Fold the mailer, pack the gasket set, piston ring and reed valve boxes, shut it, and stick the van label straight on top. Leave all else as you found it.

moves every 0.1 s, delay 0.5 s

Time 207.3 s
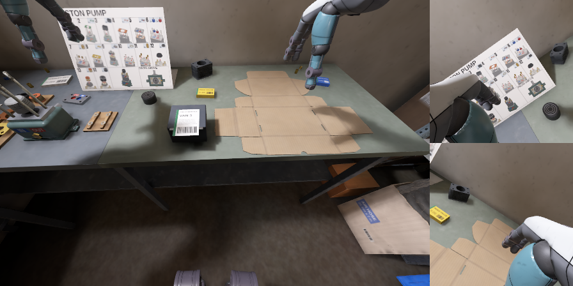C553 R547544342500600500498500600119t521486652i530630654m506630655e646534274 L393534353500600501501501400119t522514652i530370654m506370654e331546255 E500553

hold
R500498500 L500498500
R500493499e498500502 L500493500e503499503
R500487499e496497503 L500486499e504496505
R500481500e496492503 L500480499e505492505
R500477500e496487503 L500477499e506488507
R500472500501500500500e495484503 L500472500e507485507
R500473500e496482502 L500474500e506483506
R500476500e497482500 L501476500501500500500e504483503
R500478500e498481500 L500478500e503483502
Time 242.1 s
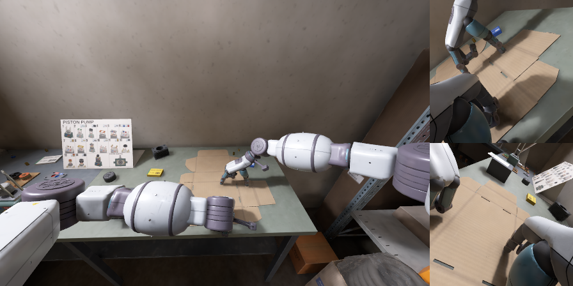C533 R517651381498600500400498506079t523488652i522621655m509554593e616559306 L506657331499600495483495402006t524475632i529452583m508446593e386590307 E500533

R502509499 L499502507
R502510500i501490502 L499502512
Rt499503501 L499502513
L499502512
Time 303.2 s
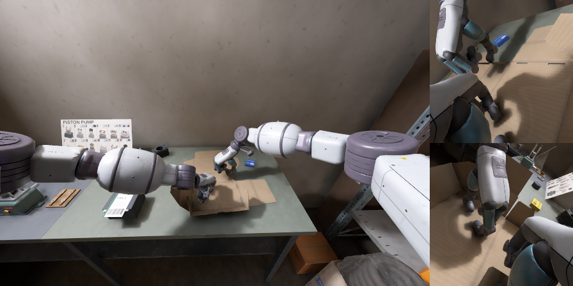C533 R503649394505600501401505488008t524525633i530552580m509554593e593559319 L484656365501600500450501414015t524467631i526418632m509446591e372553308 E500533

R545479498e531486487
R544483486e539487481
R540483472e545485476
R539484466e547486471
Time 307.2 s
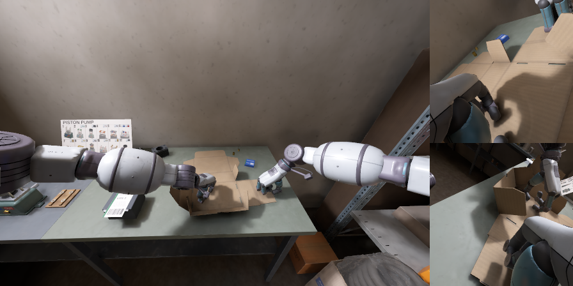C533 R558655366505600501401505488010t524523635i530552580m509554593e637558286 L484656365501600500450501414015t524467631i526418632m509446591e371553308 E500533

R492502500
R490502500
R492500500
R494498500
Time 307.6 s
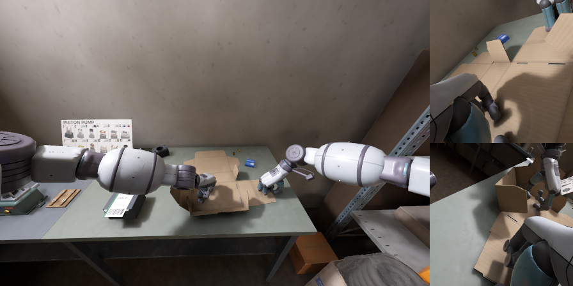C533 R560658367505600501401505488007t524525633i530552580m509554593e637558287 L484656365501600500450501414015t524467631i526418632m509446591e372553308 E500533

R495494500
R495490500499500502500
R495484500499500508500
R494480500498500515500e507506491
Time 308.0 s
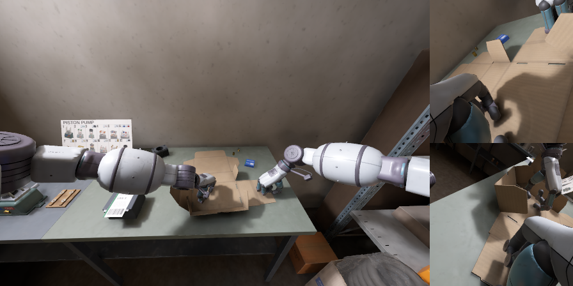C533 R558657367505600501401506488010t524522634i530552580m509554593e636558287 L484656366500600501450501414015t524467631i526418632m509446591e371553308 E500533

R491477500498500519500e508509489
R488476499497500520500e506512491
R483478499497500521500e503516493
R478483498497499521500
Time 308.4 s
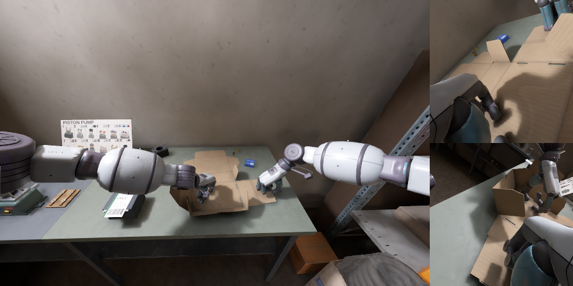C533 R557653366502600500401502488011t525522635i530552580m509554593e638558286 L484656365500600500450501414015t523468631i526419632m509446591e371553308 E500533

R476491498498500517500
R475497498498500513500e497523497
R473500498499500505500e496516501
R473499497500500499500e496505505
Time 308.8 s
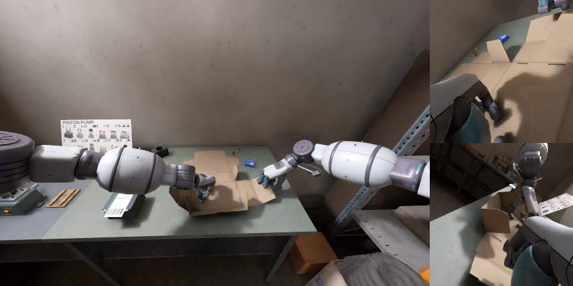C533 R553643366476597497404476488010t525522634i530552580m509554593e640561282 L484656365500600500450500414015t523468631i526418632m509446591e371553308 E500533

R472495497501500494500e496492508
R473491498501500492500e495487510
R469485498501500492500e492482514
R464480497501500492500
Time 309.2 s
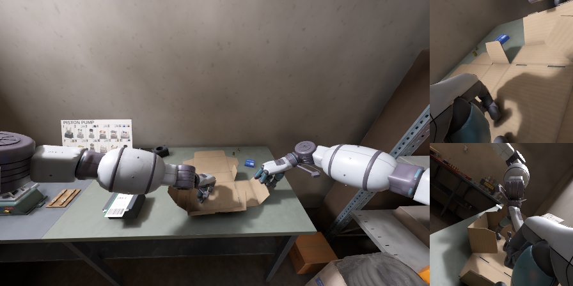C533 R545637365461592495409461489005t525528630i530552580m509554593e640567281 L484656366500600501450501414016t523468632i526418633m509446591e371553308 E500533

R457480496501500493500
R453485495501500494500e483487521
R450493495e480489523
R449501495
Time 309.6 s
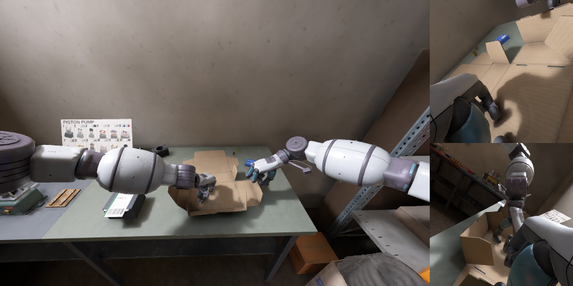C533 R535633363471596496405471489007t524526633i530552580m509554593e638562285 L484656365501600500450501414016t523468632i526418632m509446591e371553308 E500533

R449511495500500502500
R454517495499500504500e478515518
R471514498e486511511
R489507500500500502500e495505503
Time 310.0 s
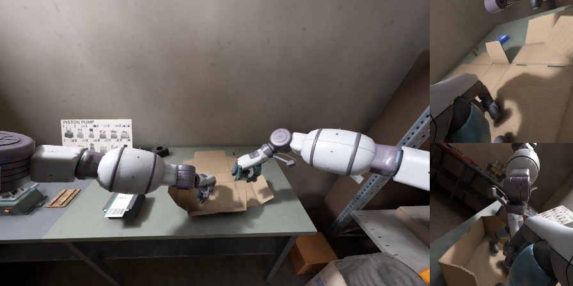C533 R517626361480598498403479488007t524526633i530552580m509554593e631556293 L484656365500600500450501414016t523468632i526418632m509446591e372553308 E500533

R500501501e501502499
Re502501498
hold
hold
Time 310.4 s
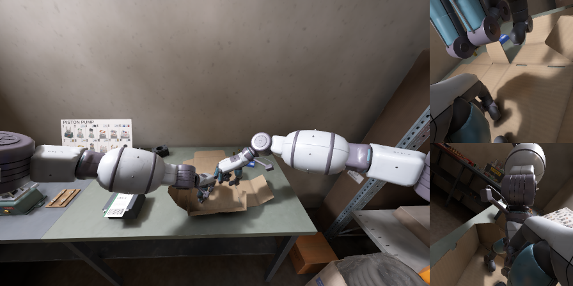C533 R499631359477597496403477488007t524526633i530552580m509554593e623559301 L484656365501600500450501414016t523468632i526418632m509446591e372553308 E500533

R518494504500500499500t499505500i502500518
R536486506500500498500i497530553e518489486
R547482507500500498500i496532550e523485481
R547485506500500497500t499501500i494532532e521488481
